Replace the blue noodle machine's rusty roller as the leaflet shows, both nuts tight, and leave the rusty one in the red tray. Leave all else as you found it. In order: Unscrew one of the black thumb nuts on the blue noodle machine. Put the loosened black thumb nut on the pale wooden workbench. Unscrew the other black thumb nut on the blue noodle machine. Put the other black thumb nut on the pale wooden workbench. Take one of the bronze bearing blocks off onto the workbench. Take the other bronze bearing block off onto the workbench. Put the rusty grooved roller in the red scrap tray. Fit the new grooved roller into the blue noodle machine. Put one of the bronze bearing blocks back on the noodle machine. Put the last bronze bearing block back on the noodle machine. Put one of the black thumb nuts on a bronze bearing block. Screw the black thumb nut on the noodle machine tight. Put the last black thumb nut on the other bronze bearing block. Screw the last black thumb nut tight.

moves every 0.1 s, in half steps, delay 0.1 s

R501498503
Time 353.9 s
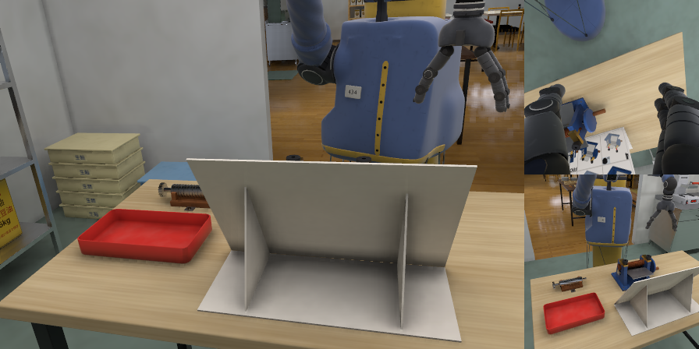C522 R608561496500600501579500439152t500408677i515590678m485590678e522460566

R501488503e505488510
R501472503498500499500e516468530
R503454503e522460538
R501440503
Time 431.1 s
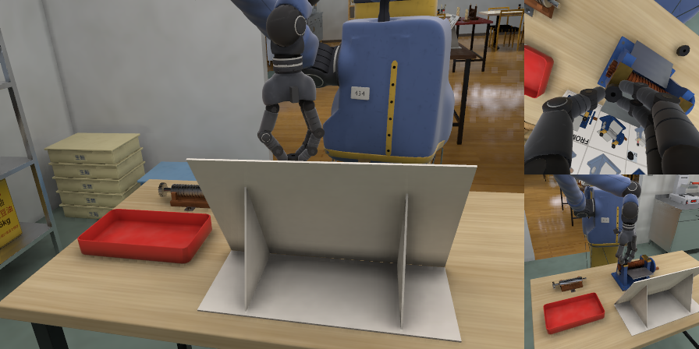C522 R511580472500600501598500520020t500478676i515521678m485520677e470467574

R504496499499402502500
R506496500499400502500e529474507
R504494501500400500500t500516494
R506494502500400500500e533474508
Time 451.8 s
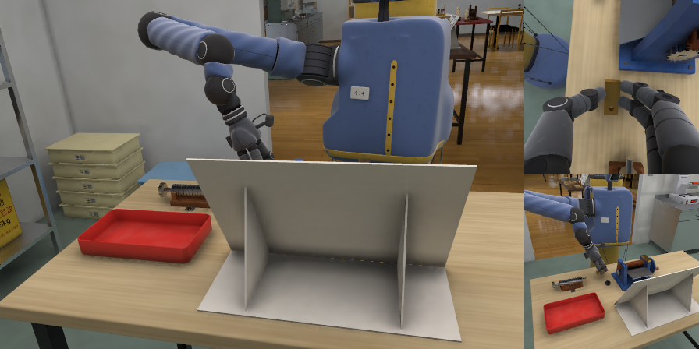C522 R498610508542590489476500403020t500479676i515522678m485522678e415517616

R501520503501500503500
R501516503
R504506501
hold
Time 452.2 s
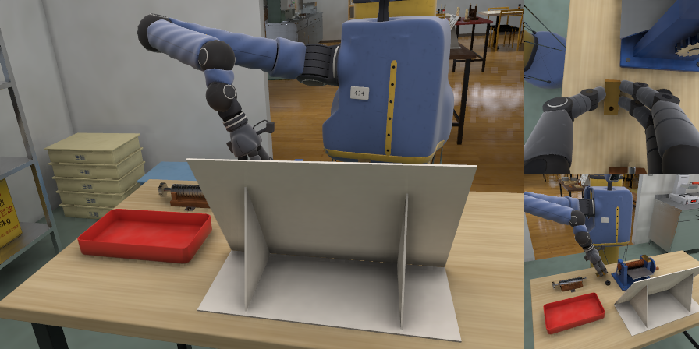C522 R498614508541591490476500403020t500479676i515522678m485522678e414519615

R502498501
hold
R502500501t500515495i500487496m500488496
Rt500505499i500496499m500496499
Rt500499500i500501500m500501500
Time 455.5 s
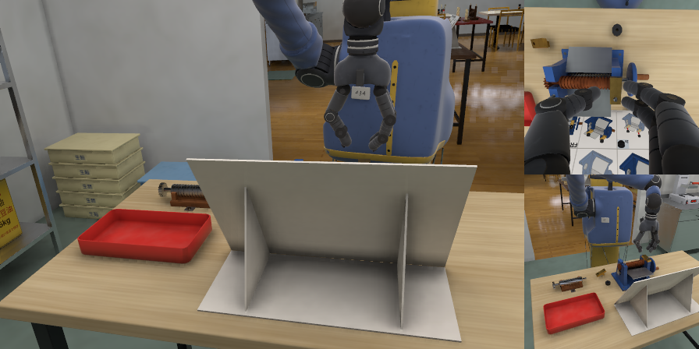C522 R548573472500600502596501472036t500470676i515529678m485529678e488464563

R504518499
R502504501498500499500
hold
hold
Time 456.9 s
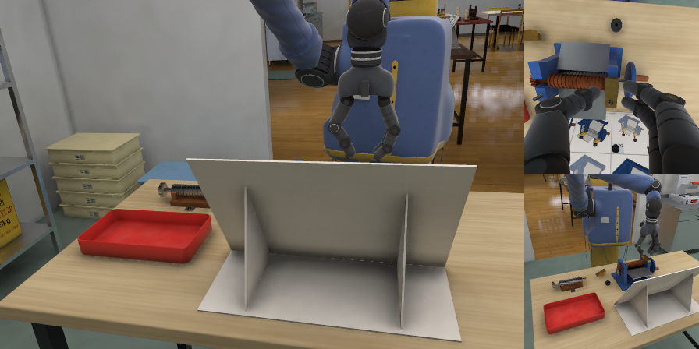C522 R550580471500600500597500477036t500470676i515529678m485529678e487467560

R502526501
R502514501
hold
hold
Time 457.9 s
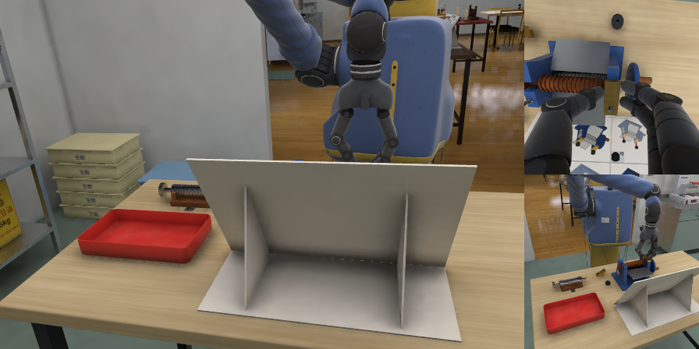C522 R549585470500600500597500477026t500476677i515524678m485524678e486470558

Rt500505498i500497499m500497499
Rt500515494i500490496m500490496
Rt500524489i500484493m500484493
R504496501i500484494
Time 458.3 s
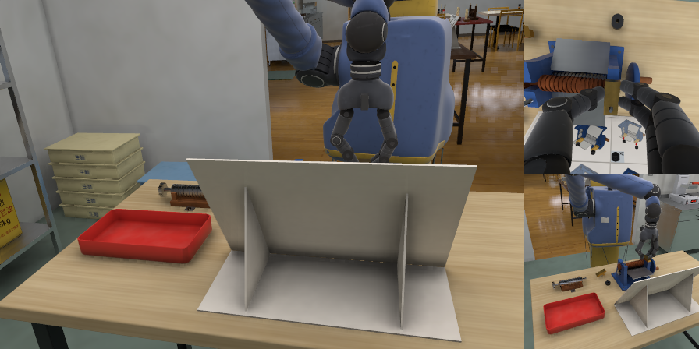C522 R549585470500600500597500477021t500478676i515522678m485522678e486470558

R503486503t500524490i500482494m500483494
R503476503t500525489i500481493m500481493
R504470501
R504466501t500524489
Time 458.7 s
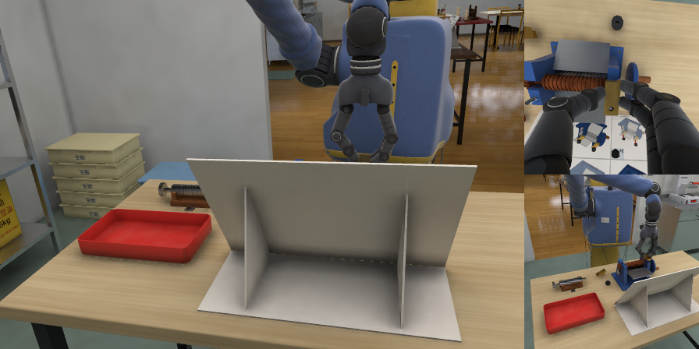C522 R549582470500600500597500477020t500480676i515522678m485522678e486469559

R506456502e515480511
R515450507502500501500e521474513
R547460523504500499500e529482501
R578480539509500499500t500523490e534494485
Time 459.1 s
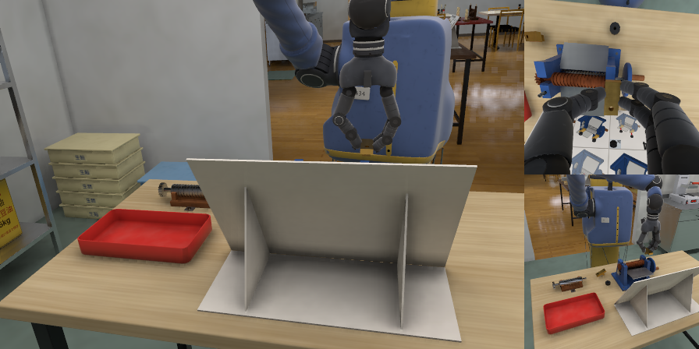C522 R552573472500600501597500477020t500480676i515522678m485522678e489464562

R596494547513500498500e541500477
R604498549513500498500e544504472
R607500552513500498500e543508469
R607500554514502496500e543510469
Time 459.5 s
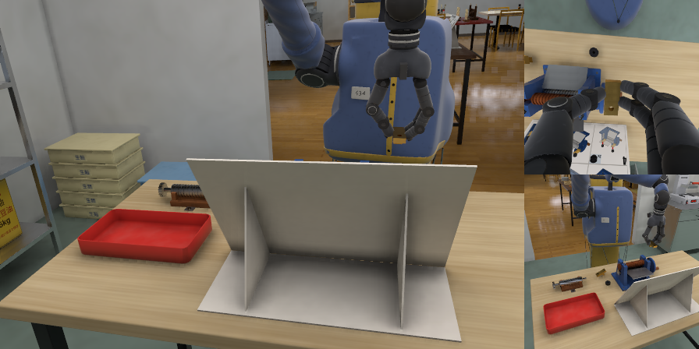C522 R573572482502600509597500477020t500480676i515522678m485522678e497463558

R607506552516502497500e544518466
R602520548516500495500e543530457
R582552538521500494500e530550442
R557582526525500493500e521572431
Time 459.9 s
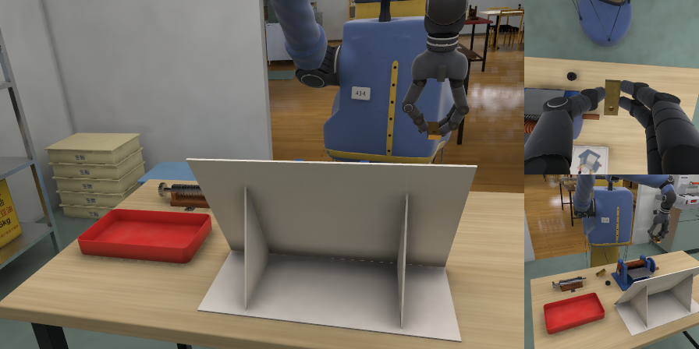C522 R595575493504598521597501477020t500480676i515522678m485522678e508466551

R532604510528500492500e510588428
R512610502525500493500e502592434
R502596501516502495500e497578449
R501578503509500497500e494560465
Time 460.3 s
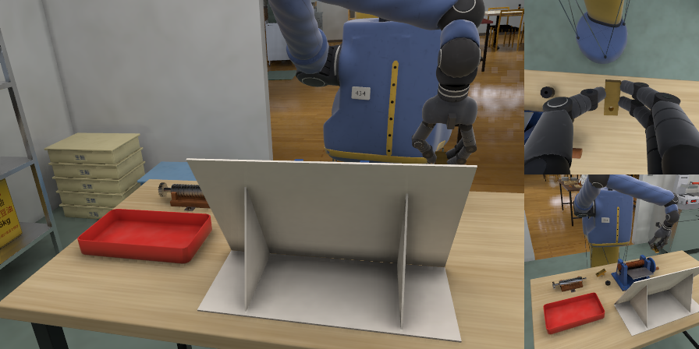C522 R601598496509592539597501477020t500480676i515522678m485522678e511483536

R499556502504500499500e495544475
R502536501e497528484
R502516501e498514493
Re499506497
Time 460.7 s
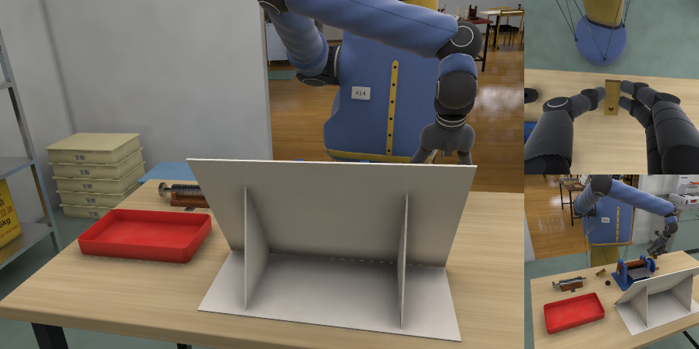C522 R601609496510590542597500477020t500480676i515522678m485522678e511493531

hold
hold
R500508500
R500518500
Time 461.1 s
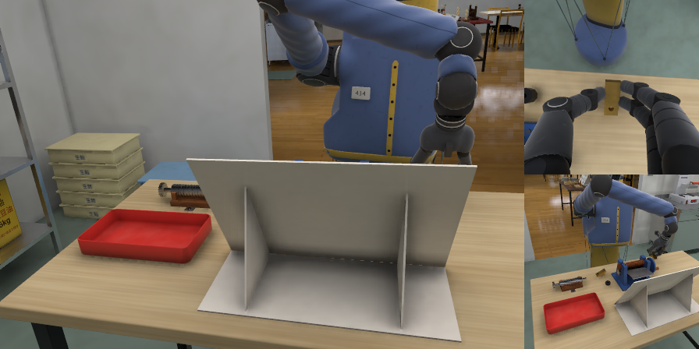C522 R601610496510590541597500477020t500480676i515522678m485522678e510494530

R500522500
R500518500498502499500
R500510500
hold
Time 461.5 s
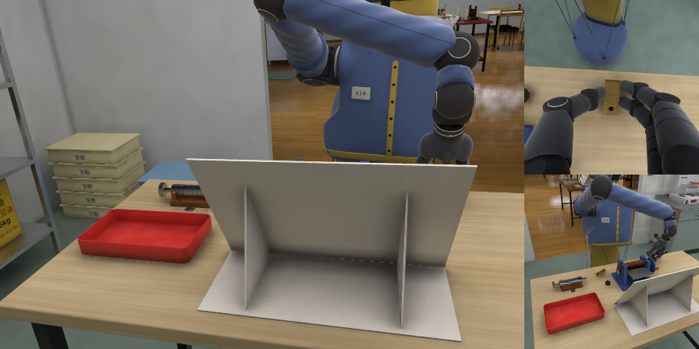C522 R601614496510591541597500476020t500480676i515522678m485522678e509497529

hold
Rt500512496i500490497m500490497
Rt500501500i500499500m500499500
Rt500499500i500501500m500501500
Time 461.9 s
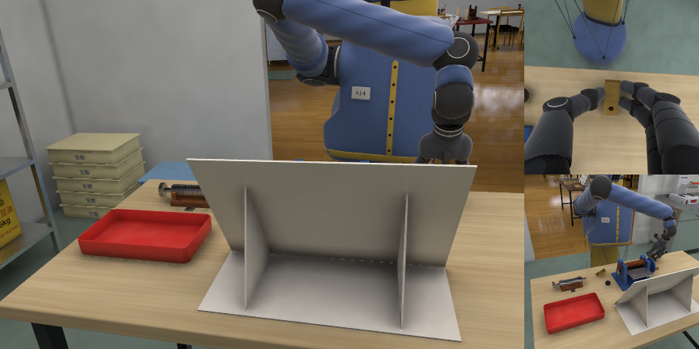C522 R600614496511591541597500476021t500479676i515522678m485522678e509497529

R501502503t500498499i500503500m500503500
Rt500497500i500504500m500504500
Rt500491500i500508500m500508500
Rt500488500i500509500m500509500
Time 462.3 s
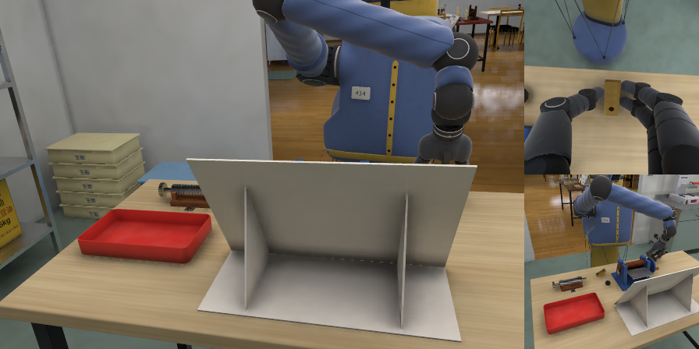C522 R600615496510591541597500476028t500475676i515526678m485526678e509498529

Rt500491500
hold
hold
R501488496
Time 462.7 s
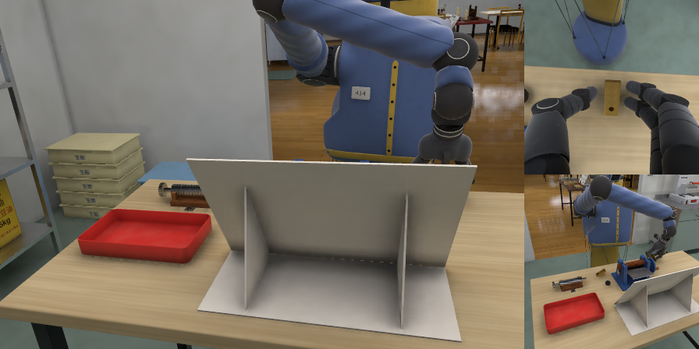C522 R600615496510591541597500476046t500465676i515533678m485534678e509497529

R499472489
R499452489498496499500e518460516
R499432491493490502500
R502410494486482504500
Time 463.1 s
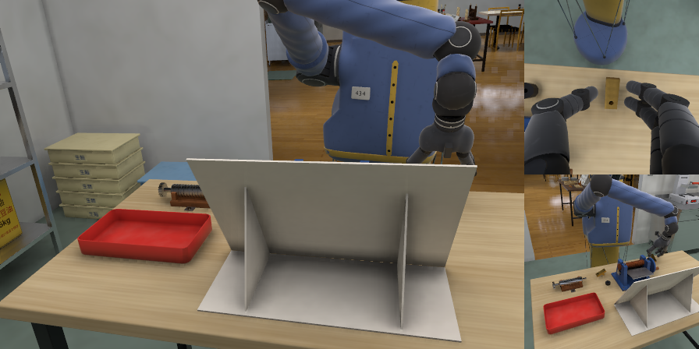C522 R600607493510591540598499478046t500465676i515534678m485534678e510493531

R504392499480476504500
R495386503476468503500
R479388500475460501500e521394582
R452406492477452499500
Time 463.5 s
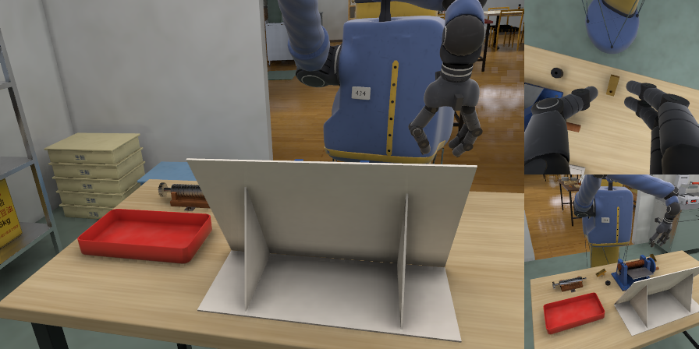C522 R598584492501597526600499499046t500465676i515534678m485534678e516472543

R424434483482444498500
R403462476486440498500
R393484473490440497500
R389494472492440498500e460472546
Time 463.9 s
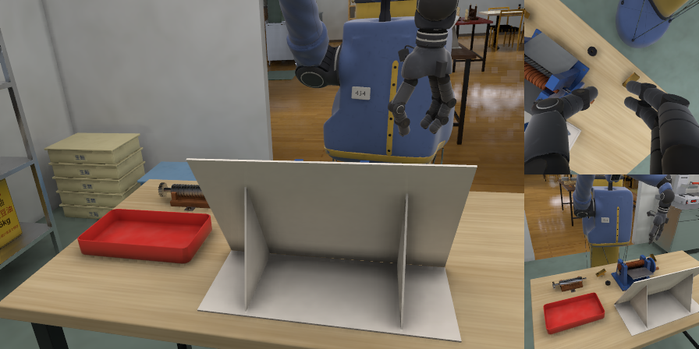C522 R580572488495599512591499542046t500465676i515534678m485534678e514455560

R391496473492442498500e459478544
R391496473491442495500e453484542
R391498473493442496500
R391498473493442496500
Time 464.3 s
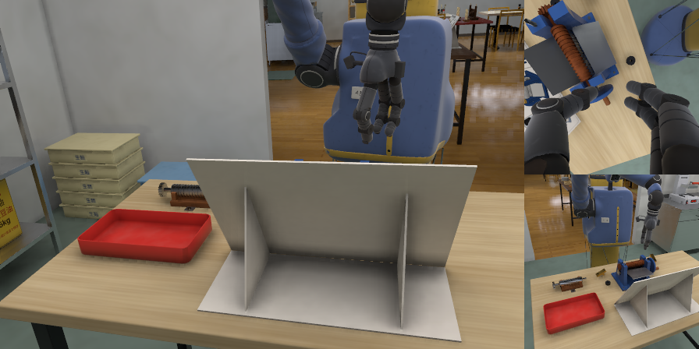C522 R555572481496600504563499577046t500465676i515534678m485534678e504450570

R395498474495444494500
R409510476495452496500e439522508
R438534483497466497500e442536490
R465546491498482499500e464532482
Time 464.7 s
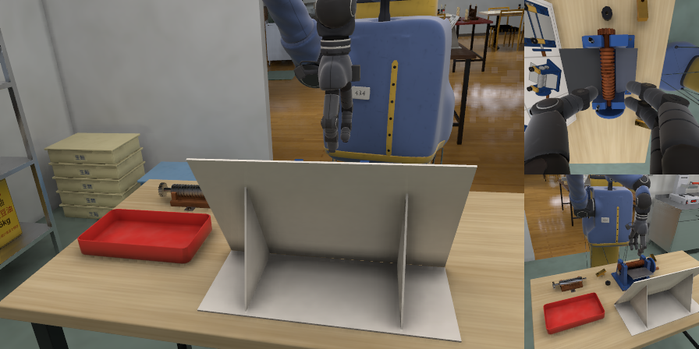C522 R533574475500600500529500596046t500465676i515534678m485534678e492451576

R489538496499494502500e484520485
R502522501499498502500
R505510504
hold
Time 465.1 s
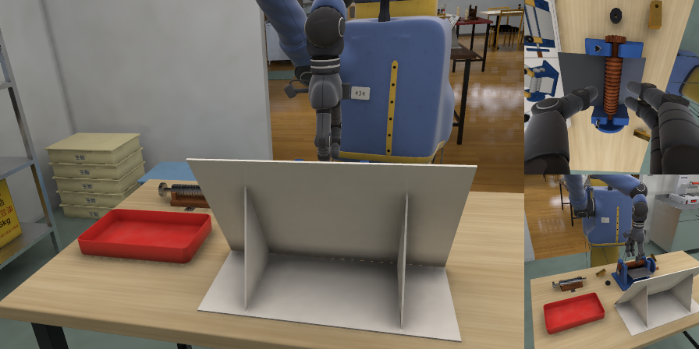C522 R530582474500600500523500597046t500465676i515534678m485534678e487456573

hold
hold
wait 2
R504496499
hold
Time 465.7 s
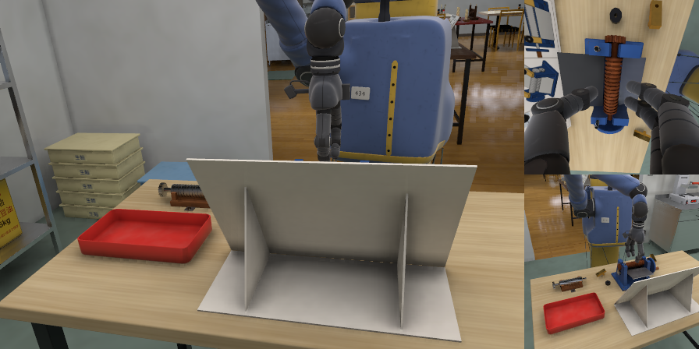C522 R530582475500600500524500597046t500465676i515534678m485534678e487456573

hold
hold
R504514501
R504528501498500499500
R504536501
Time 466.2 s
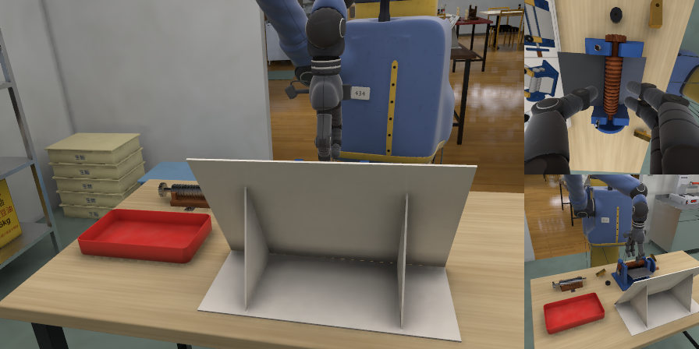C522 R530583474500600500524500597046t500465676i515534678m485534678e487457573

R503536503
R504532501
R504524501
R504514501
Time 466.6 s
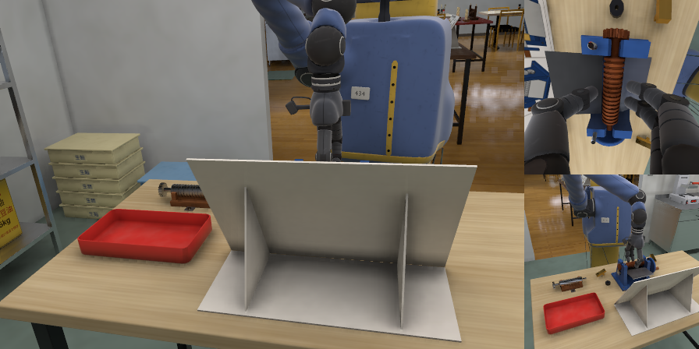C522 R530591474501600499524500597046t500465676i515534678m485534678e484461570

hold
hold
hold
hold
Rt500503500i500496500m500496500
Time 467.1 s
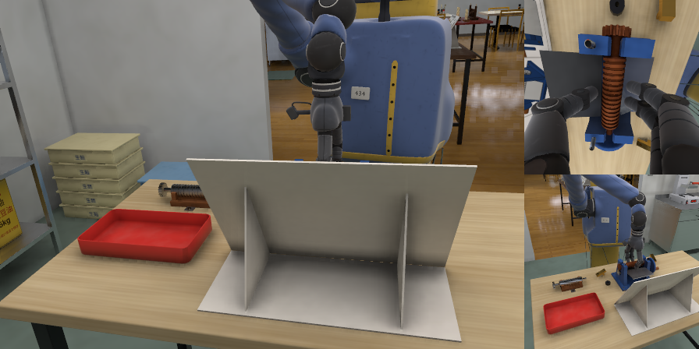C522 R531593475501600499524501597046t500465676i515534678m485534678e483462569

Rt500511500i500488500m500488500
Rt500508500i500493500m500493500
Rt500506499i500495499m500495499
Rt500513495i500489496m500489496
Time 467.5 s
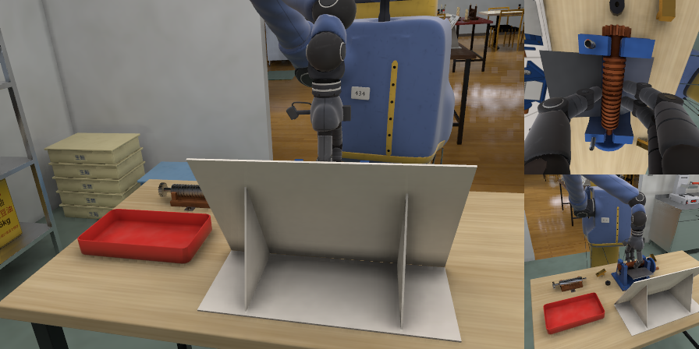C522 R531593475501600499524500597032t500473676i515527678m485527678e483462569

Rt500522491i500482494m500482494
R502494501t500523490i500481493m500481493
R502478501t500523490i500480493m500480493e509490505
R502462501i500480493
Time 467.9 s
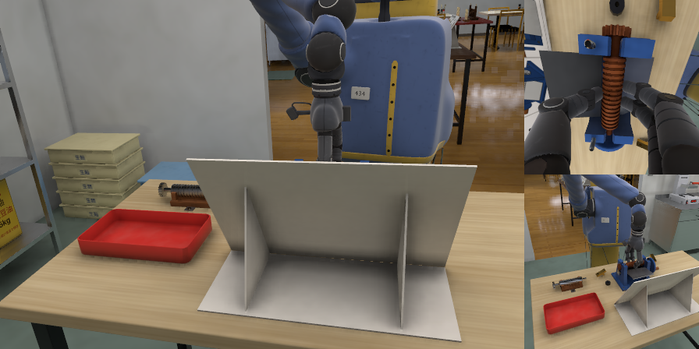C522 R530593475501600500524500597028t500475675i515525677m485525677e483462569

R503448503
R501442503
R499424502
R492418500
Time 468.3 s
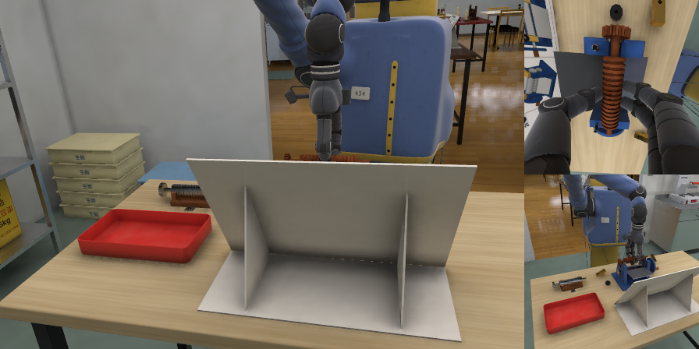C522 R530583475501600499524501597027t500475675i515525677m485525677e485457573

R456434495e492492519
R416460488e460518507
R390480483e435540499
R386492483e429552493
